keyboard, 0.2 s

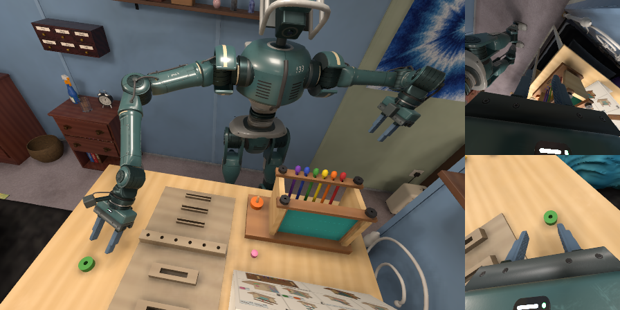R -322 639 270, -36 72 -59, -85 0 52, 58. L 561 425 604, -20 98 -4, 22 1 -97, 39. Base. Camera 719, 6 69 72, 100 -9 0

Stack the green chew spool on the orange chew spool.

R> a19 f2 s7 e4
